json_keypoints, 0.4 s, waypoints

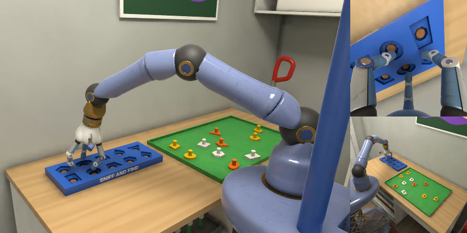R 627 340 56, 20 13 -97, 80 54 24, 60, tips 0 -38 147, 33 19 147, -33 19 147. Base. Camera -253 763 553, 68 -66 -32, -68 -73 5
{"arm": {"points": [602.7, 323.5, 172.6, 595.0, 317.9, 46.5, 659.3, 361.3, 66.0], "thumb": [0.0, -38.4, 146.8], "index": [33.0, 18.8, 146.9], "middle": [-32.7, 18.7, 146.7]}, "base": [0.0, 0.0, 0.000]}

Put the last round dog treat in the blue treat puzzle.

{"arm": {"points": [579.3, 327.5, 176.0, 547.8, 304.9, 55.5, 614.3, 350.0, 56.5], "thumb": [0.0, -38.8, 146.6], "index": [33.1, 18.8, 146.8], "middle": [-32.9, 19.2, 147.3]}, "base": [0.1, 0.2, 0.000]}
